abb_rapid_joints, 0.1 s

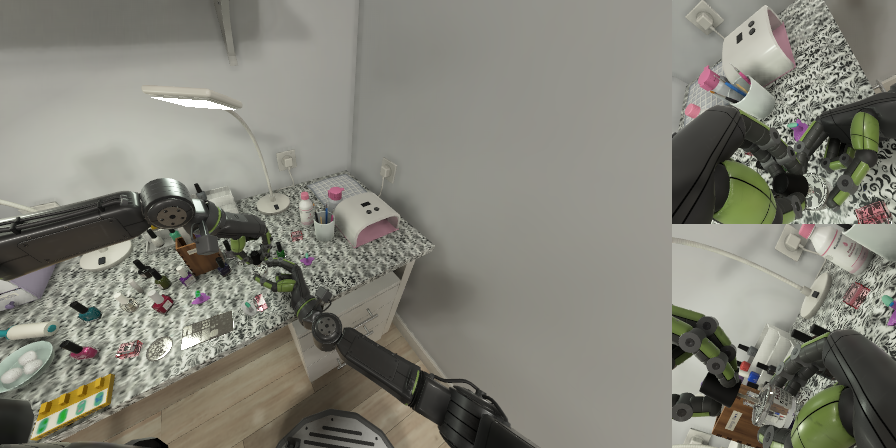R joints 25 2 -68 84 111 17 13, 425 240 849, 7 99 15, 99 -5 -13, 30, tips 16 22 124, 24 67 125, 7 67 125, -10 43 56, -22 42 51. L joints 95 74 -96 122 85 -53 7, 424 243 909, -1 4 -100, -74 67 4, 14, tips 15 -29 124, 24 -57 125, 6 -60 125, -10 -43 56, -22 -42 51. Torso joints 354. Base. Head 7 42. Camera 104 13 1329, 73 9 -67, 12 -99 0
T_ROB_R: MoveAbsJ [24.8,2.0,-67.7,84.1,111.5,17.4,12.5], vmax, fine, tool0;
T_ROB_R: g_MoveTo 29.8;
T_ROB_R: Set_thumb [15.9,21.8,124.4];
T_ROB_R: Set_index [24.3,66.6,124.9];
T_ROB_R: Set_middle [7.2,66.7,125.3];
T_ROB_R: Set_ring [-9.9,43.3,55.7];
T_ROB_R: Set_little [-21.7,41.6,51.0];
T_ROB_L: MoveAbsJ [95.0,73.7,-96.2,121.8,85.1,-53.5,6.9], vmax, fine, tool0;
T_ROB_L: g_MoveTo 14.5;
T_ROB_L: Set_thumb [15.4,-29.0,124.0];
T_ROB_L: Set_index [24.3,-57.3,125.3];
T_ROB_L: Set_middle [6.0,-59.6,125.2];
T_ROB_L: Set_ring [-10.0,-42.7,56.1];
T_ROB_L: Set_little [-22.0,-41.8,51.1];
Set_torso [354.1];
Set_base [0.0,0.0,0.0];
Set_head [6.9,42.4];

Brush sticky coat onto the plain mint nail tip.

T_ROB_R: g_MoveTo 15.1;
T_ROB_R: Set_thumb [19.6,59.8,110.4];
T_ROB_R: Set_index [21.1,48.5,119.0];
T_ROB_R: Set_middle [5.6,47.0,116.4];
T_ROB_R: Set_ring [-10.0,42.8,55.8];
T_ROB_R: Set_little [-21.0,40.7,51.9];
T_ROB_L: MoveAbsJ [93.7,73.7,-96.7,121.8,83.7,-52.2,7.1], vmax, fine, tool0;
T_ROB_L: g_MoveTo 0.3;
T_ROB_L: Set_thumb [16.5,-44.5,119.9];
T_ROB_L: Set_index [23.0,-51.5,123.4];
T_ROB_L: Set_middle [5.5,-47.8,119.4];
T_ROB_L: Set_ring [-10.0,-42.2,55.9];
T_ROB_L: Set_little [-21.2,-41.0,51.1];
Set_head [6.8,42.3];
